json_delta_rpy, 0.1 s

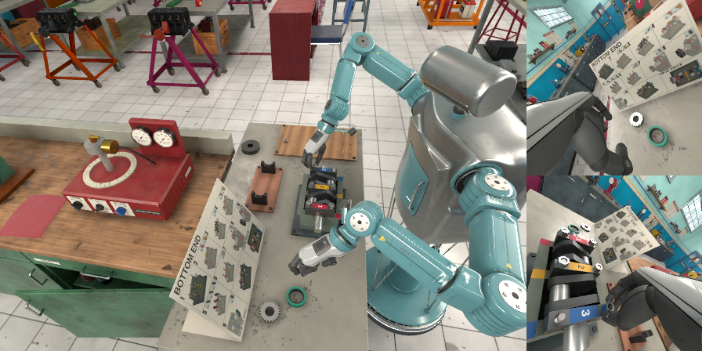R 475 -78 150, 0 0 -100, 81 59 0, 11, tips 15 33 124, 24 62 125, 6 58 124. L 508 384 203, 0 0 -100, -95 -31 0, 31, tips 16 -15 108, 16 -79 109, 6 -44 74. Base. Camera 561 781 938, 9 -71 -70, -100 -6 -7

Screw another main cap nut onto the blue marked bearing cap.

{"right": {"position": {"x": 1.6, "y": 1.2, "z": 0.2}, "grip": 0.15, "thumb": {"thumb_x": 0.0, "thumb_y": -0.9, "thumb_z": 0.1}, "index": {"index_x": 0.2, "index_y": 1.4, "index_z": -0.1}, "middle": {"middle_x": 0.0, "middle_y": 1.2, "middle_z": -0.2}}, "left": {"grip": 0.32}}
